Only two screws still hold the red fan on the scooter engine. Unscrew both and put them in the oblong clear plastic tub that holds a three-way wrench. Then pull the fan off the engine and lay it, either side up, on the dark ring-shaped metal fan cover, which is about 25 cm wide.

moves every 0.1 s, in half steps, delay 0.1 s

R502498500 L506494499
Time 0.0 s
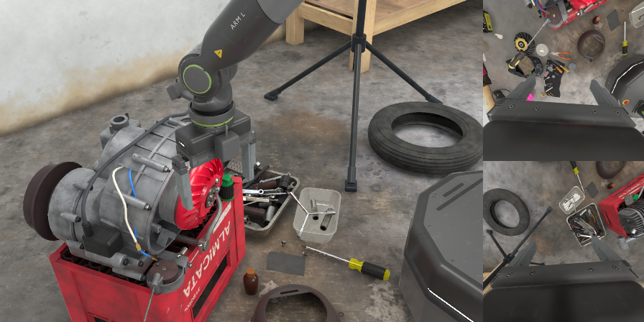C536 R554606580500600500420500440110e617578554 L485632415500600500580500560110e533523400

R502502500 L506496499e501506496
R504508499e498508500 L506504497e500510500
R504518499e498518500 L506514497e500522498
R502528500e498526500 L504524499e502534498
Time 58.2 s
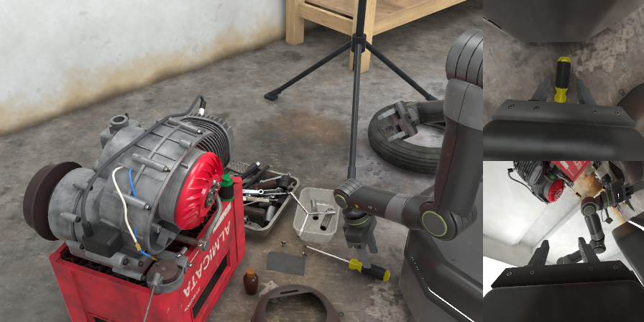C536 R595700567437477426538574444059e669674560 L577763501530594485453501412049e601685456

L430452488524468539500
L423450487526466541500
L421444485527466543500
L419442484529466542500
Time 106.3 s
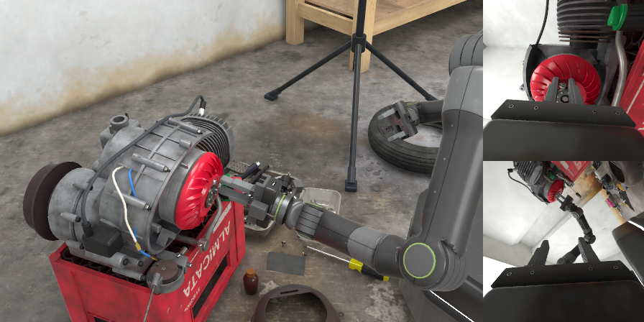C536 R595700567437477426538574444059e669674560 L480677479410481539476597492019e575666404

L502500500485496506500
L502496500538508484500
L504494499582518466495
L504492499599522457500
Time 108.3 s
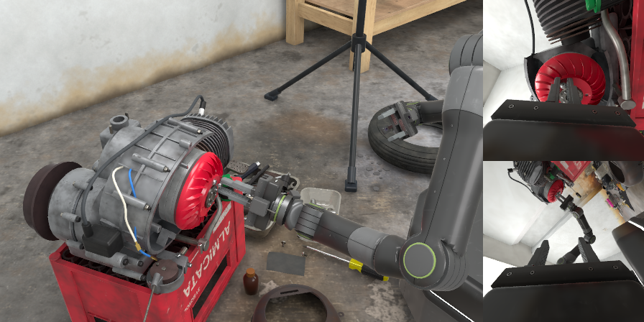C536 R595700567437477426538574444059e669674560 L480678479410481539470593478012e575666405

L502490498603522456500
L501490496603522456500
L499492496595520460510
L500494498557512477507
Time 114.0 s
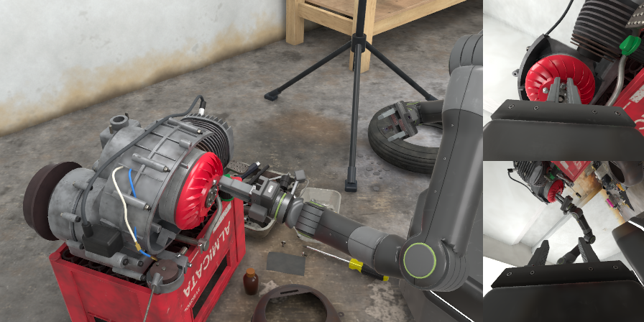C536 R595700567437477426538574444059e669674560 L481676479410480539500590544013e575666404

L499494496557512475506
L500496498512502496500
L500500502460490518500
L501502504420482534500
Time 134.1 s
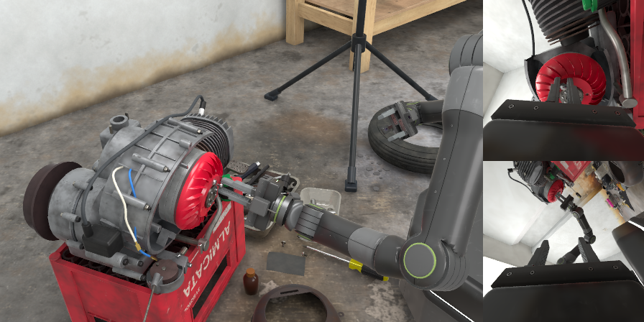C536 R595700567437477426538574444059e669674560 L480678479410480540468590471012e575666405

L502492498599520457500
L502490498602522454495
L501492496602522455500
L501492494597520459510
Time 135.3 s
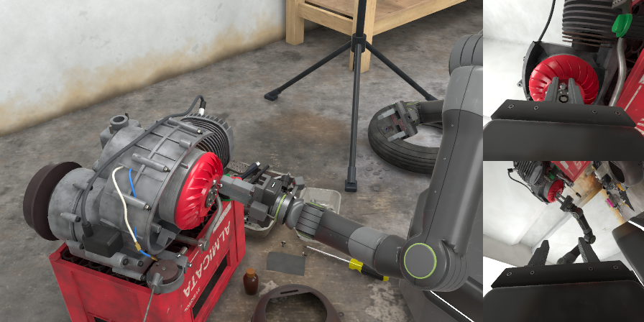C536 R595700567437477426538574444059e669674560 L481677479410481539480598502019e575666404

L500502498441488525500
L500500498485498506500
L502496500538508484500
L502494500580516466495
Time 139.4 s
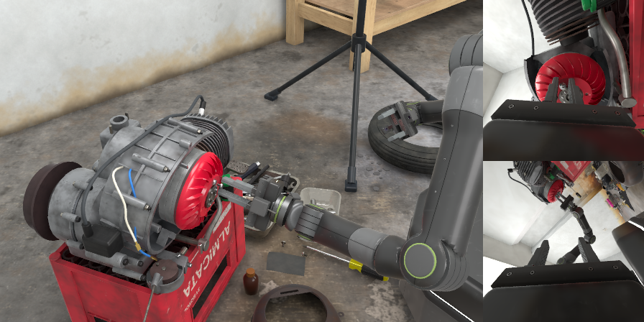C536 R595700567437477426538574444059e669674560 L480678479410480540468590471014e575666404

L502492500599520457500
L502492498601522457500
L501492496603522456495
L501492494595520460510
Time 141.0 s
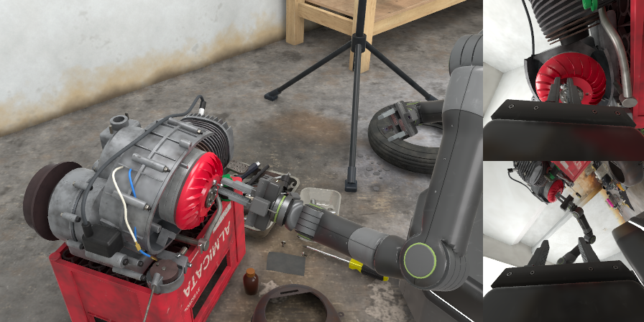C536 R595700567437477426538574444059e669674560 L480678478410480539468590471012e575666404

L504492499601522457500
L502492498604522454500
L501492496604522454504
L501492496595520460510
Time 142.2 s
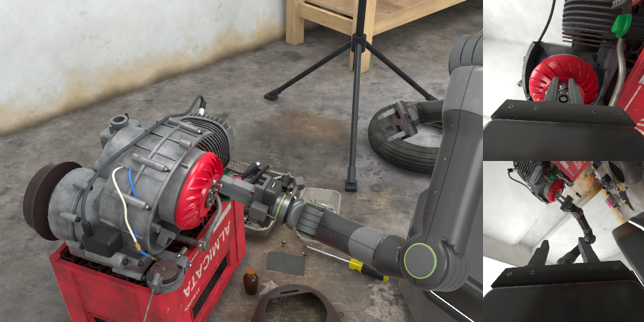C536 R595700567437477426538574444059e669674560 L481677479410481539480598502019e576666404

L500502498441488525500
L500500500483498507500
L502496500538508484500
L502494500582516466495
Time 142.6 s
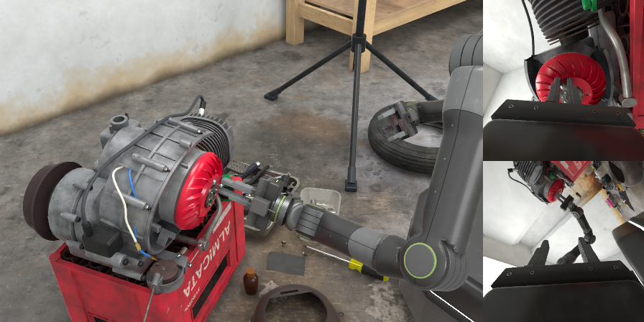C536 R595700567437477426538574444059e669674560 L480678479410481540468590471013e575666404

L502492500599520457500
L502492498603522456500
L501492496603522456500
L501492496595520460510
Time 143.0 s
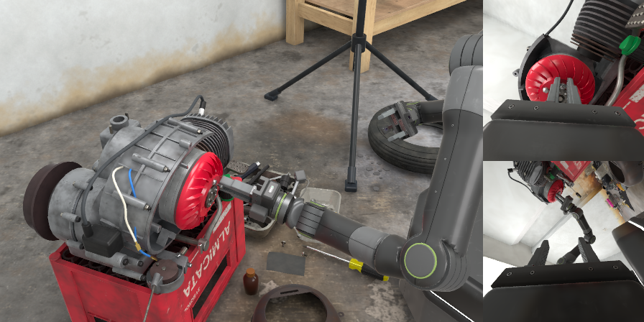C536 R595700567437477426538574444059e669674560 L481676478410480539499590544013e575666404

L499494496557512475506
L500498498511502494500
L500500502460492518500
L503502504420484536500
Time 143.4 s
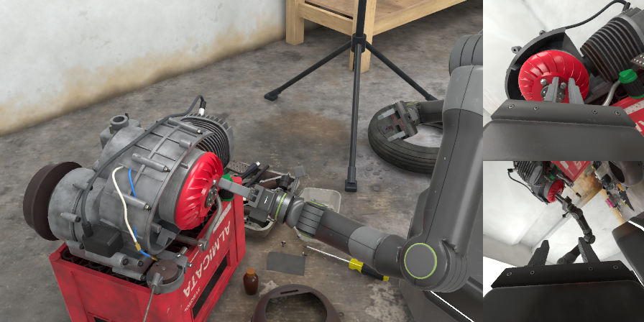C536 R595700567437477426538574444059e669674560 L481676478410481539514572568019e575665403

L503504504403480543500
L500506502399478543500
L500506500399478543500
L500504500407480540500
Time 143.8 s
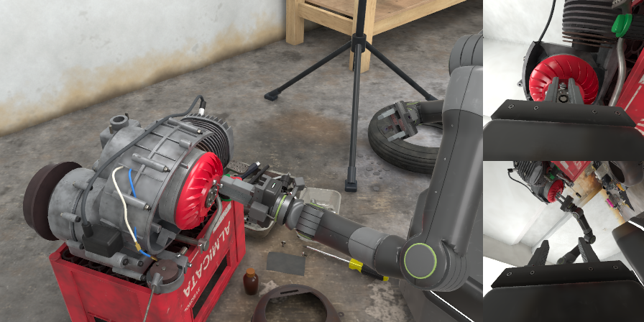C536 R595700567437477426538574444059e669674560 L481677478410480539479598502019e575666404

L500502500443488525500
L500498500481496509500
hold
L502498500500500500500
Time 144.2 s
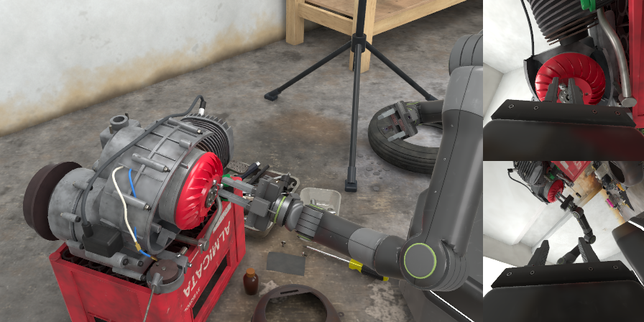C536 R595700567437477426538574444059e669674560 L480678478410481540466588467019e576666404

L502498500
hold
L502498500500500500503
L504498499
L508498497
L505494491
L498492486492498503503
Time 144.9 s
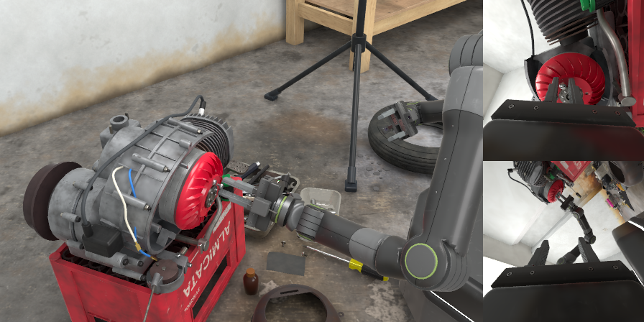C536 R595700567437477426538574444059e669674560 L481678478410481540467588466019e576666404

L497494490458492518500
L499496496424484533500
L502498500407480540500
L502498500403480543500
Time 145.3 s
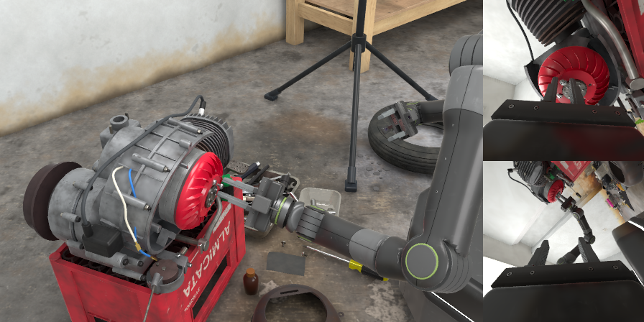C536 R595700567437477426538574444059e669674560 L481677476410481540459569440022e575664402

L500498500403480543500
L500498500403480541500
L502498500405480540500
L502498500405480542500
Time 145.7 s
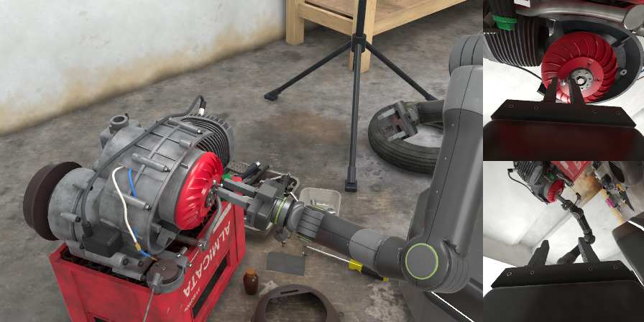C536 R595700567437477426538574444059e669674560 L481677476410482540460496408022e575664402

L500498500403480543500
L500496500409480540500
L502496500443488525500
L502498500
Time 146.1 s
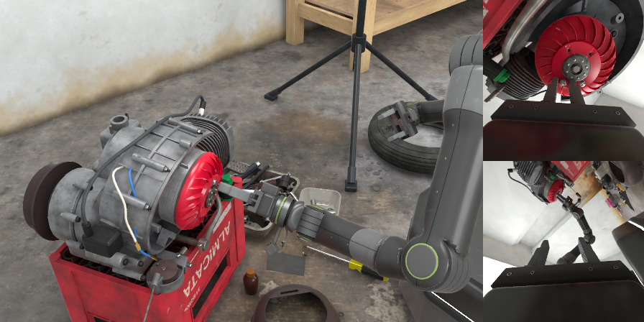C536 R595700567437477426538574444059e669674560 L481677476410482539486428432022e575665402

hold
L500498500500500500478
hold
hold
L502498500
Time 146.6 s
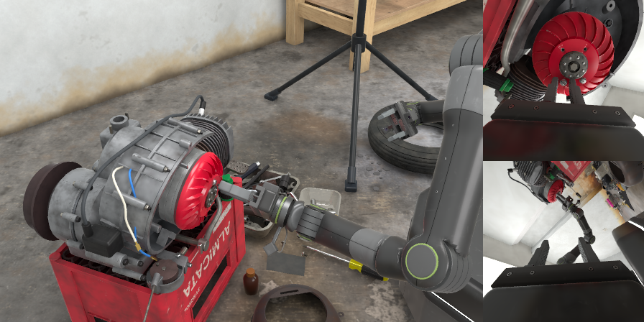C536 R595700567437477426538574444059e669674560 L481677476410482539489422439022e575665402

hold
hold
L502498500508502497500
L502498500540508484500
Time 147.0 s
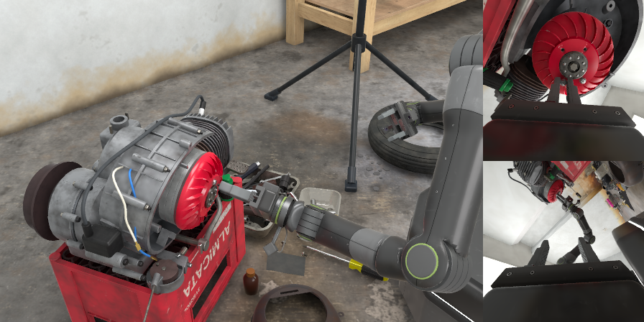C536 R595700567437477426538574444059e669674560 L481677476410482539489422439012e575665402

L502498500574516469500
L502498500589518462500
L502498500593520460500
L502498500593520460500
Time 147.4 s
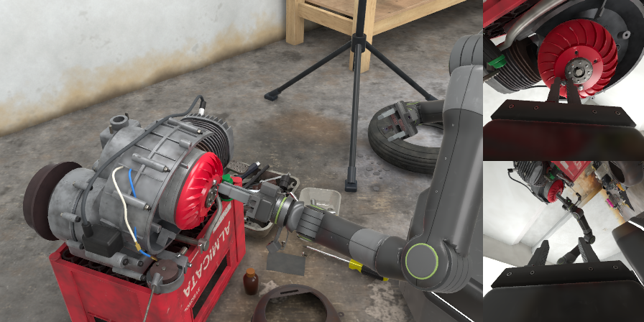C536 R595700567437477426538574444059e669674560 L481677476410482539470461413012e575665402

L502498500593520460500
L502498500593518460500
L502498498593518460500
L502498498593520460500
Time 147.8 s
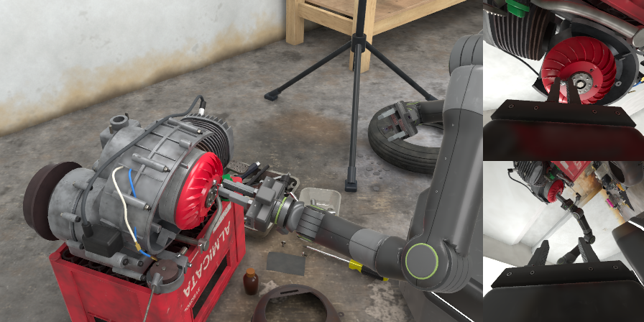C536 R595700567437477426538574444059e669674560 L481677477410481540456536418012e575665402

L502498498593520462500
L502498498593518460500
L500498498595518460500
L500498498595520460500
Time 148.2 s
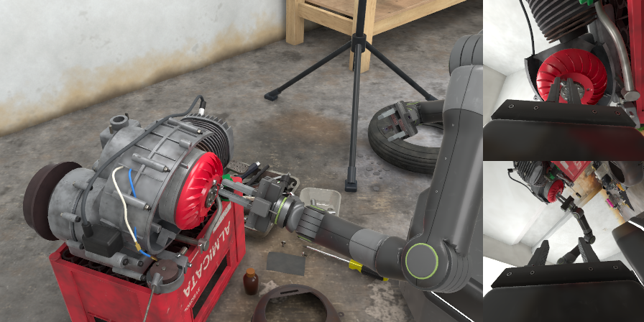C536 R595700567437477426538574444059e669674560 L481677477410481540468590471012e576665402

L500498498593520460500
L500498498593518460500
L500498498593518460500
L500500498593520460500
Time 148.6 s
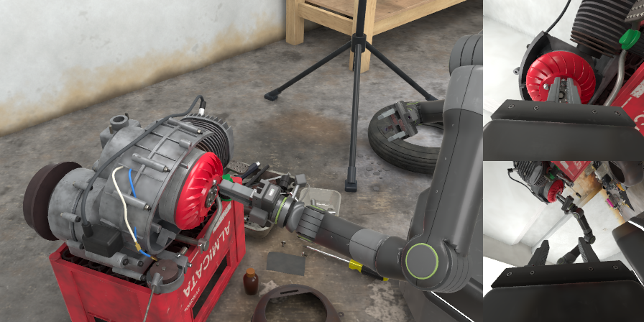C536 R595700567437477426538574444059e669674560 L481677477410480539498591542012e576665403

L500500498593520460500
L500500498593520460500
L500500498593520460500
L500500498593520460500
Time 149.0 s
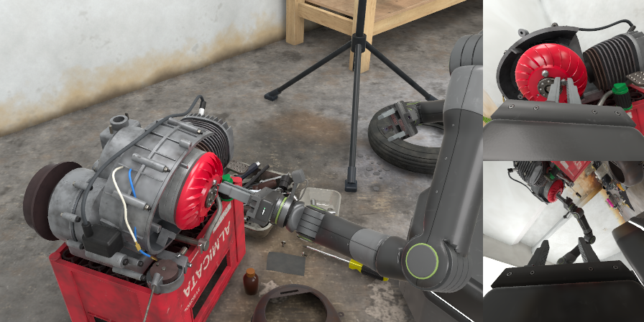C536 R595700567437477426538574444059e669674560 L481677476410480539529538588012e576665403

L500500498587518461500
L502500498553510476500
L504500497519504491500
L506500497
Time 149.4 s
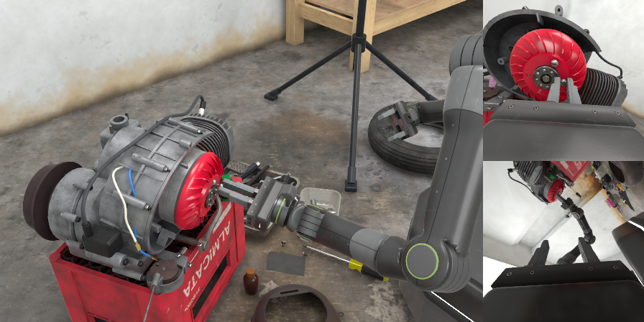C536 R595700567437477426538574444059e669674560 L481677476410480538542476587012e576665403

L508502497
L513502494
L517500493
L521500491
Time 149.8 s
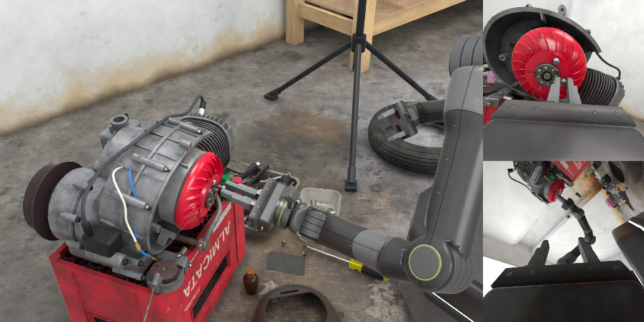C536 R595700567437477426538574444059e669674560 L482678475410481538542474587012e577665402

L525502490
L517500493
L506498499
hold
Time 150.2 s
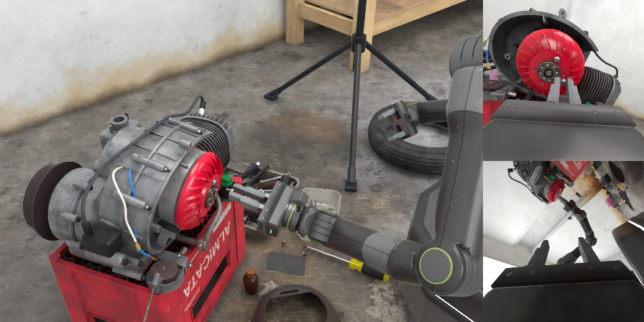C536 R595700567437477426538574444059e669674560 L487679474410481538542474587012e581665400

hold
L515530518514488484500
L530562538527476466500
L539572547532472459500
L539572547532474459500
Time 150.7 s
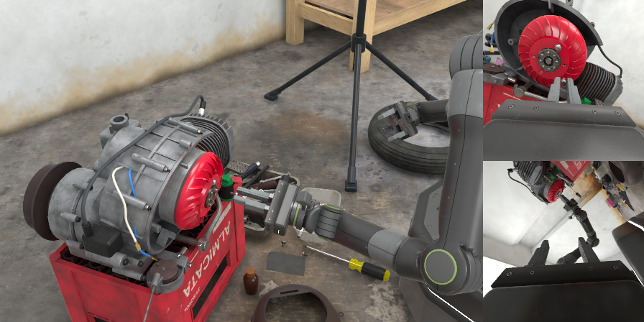C536 R595700567437477426538574444059e669674560 L490685478405489528531461587012e587672408

L540572549530474457500
L542570550530476455500
L544568550530476455500
L546568550528476455500
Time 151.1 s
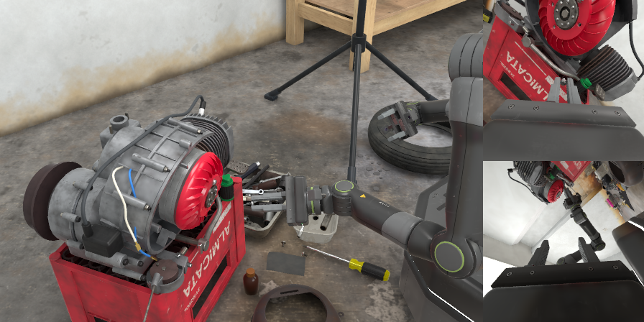C536 R595700567437477426538574444059e669674560 L498701488402516509497437577012e599681428

L548566552527476453500
L548564553527476451500
L551562555525478452500
L553560555525478452500
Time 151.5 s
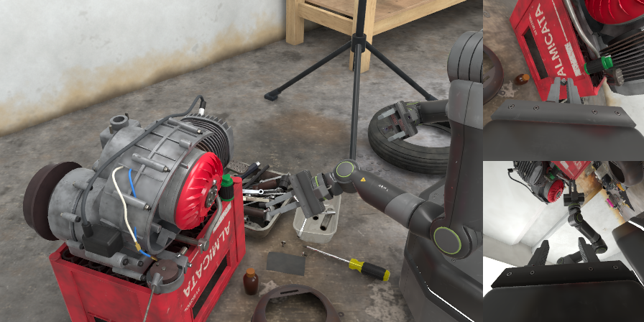C536 R595700567437477426538574444059e669674560 L509716500413549499460430559012e603684444

L555556555525478452500
L557554556525478452500
L559552558525478452500
L559550558525478450500
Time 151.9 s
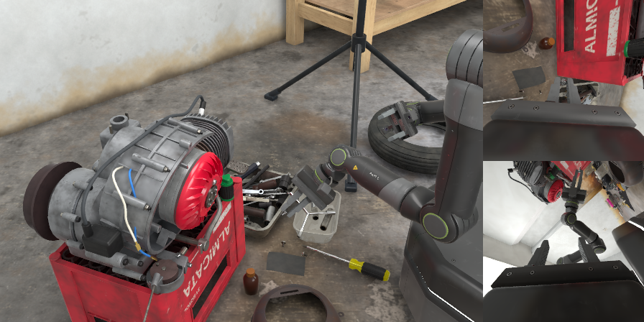C536 R595700567437477426538574444059e669674560 L521729512436577498428441537012e601685456

L561546560523478450500
L561542560523478450500
L563540559523478450500
L561538558523478450500
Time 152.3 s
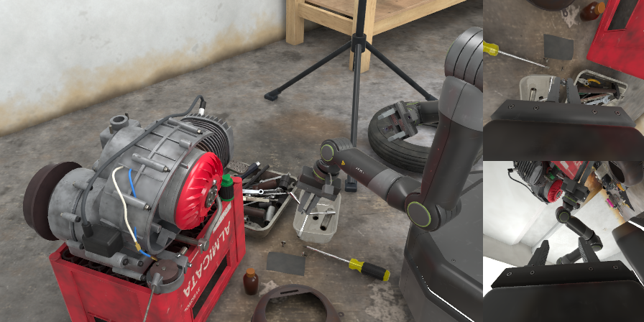C536 R595700567437477426538574444059e669674560 L534740525469595505406468514012e594684464

L559536556523478452500
L552536549520480457500
L533552530512488474500
L509562509
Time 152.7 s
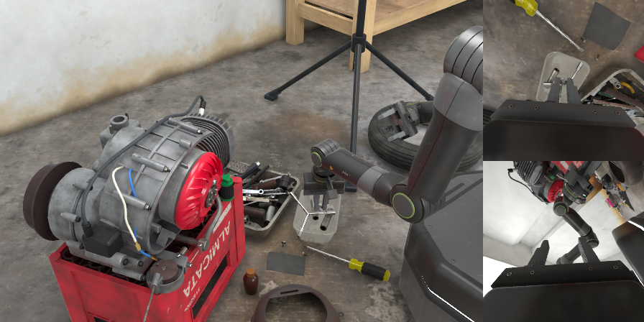C536 R595700567437477426538574444059e669674560 L548749537502598518400503496012e588683469

L500546498
L498518498
hold
L498500498500500500500
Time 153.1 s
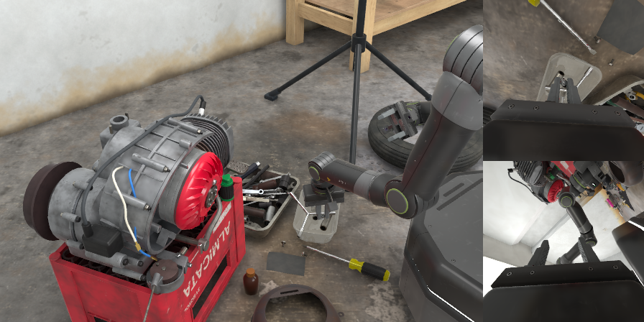C536 R595700567437477426538574444059e669674560 L549758539506598520400507494012e586682471

hold
hold
hold
L500526500
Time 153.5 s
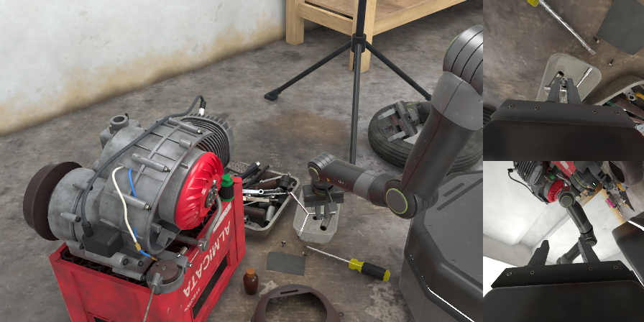C536 R595700567437477426538574444059e669674560 L549758539506598520400507494012e585682471

L498552500
L498556500
L498548500
L500536500
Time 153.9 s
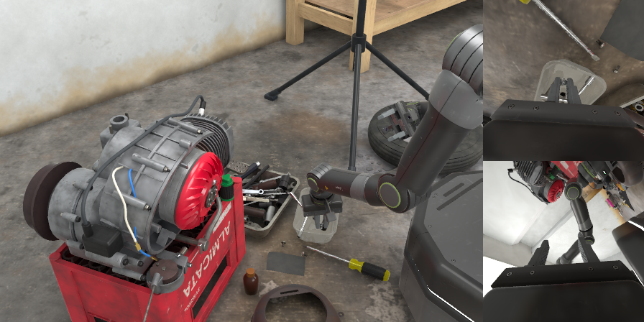C536 R595700567437477426538574444059e669674560 L548769539506598520400507494012e583681474

L500526500
L500516500
L500510498
L500508500
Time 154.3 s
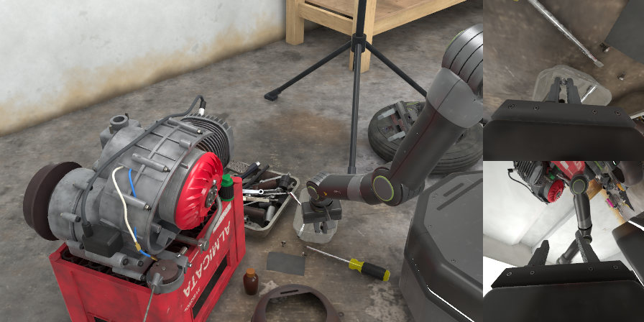C536 R595700567437477426538574444059e669674560 L548774539506598520400507494012e580679478

L500506500
L502502500
hold
L502500500
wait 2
L502500500500500500510
hold
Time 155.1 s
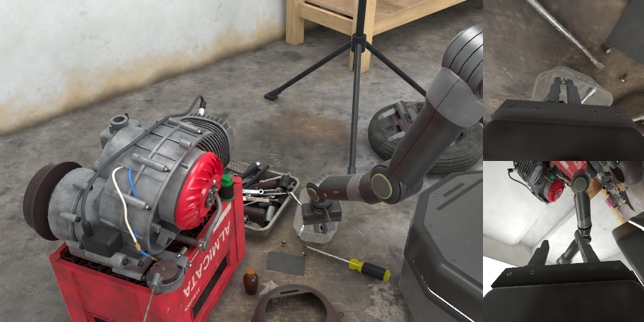C536 R595700567437477426538574444059e669674560 L548776539505598520400507494012e579679479

hold
hold
hold
L500500500
L498482498
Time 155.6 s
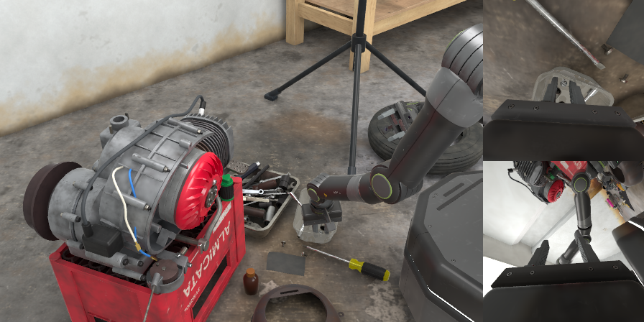C536 R595700567437477426538574444059e669674560 L549776539506598520400507494022e579679479

L497454490
L497436482500500500496
L495432477
L489434467498502502500
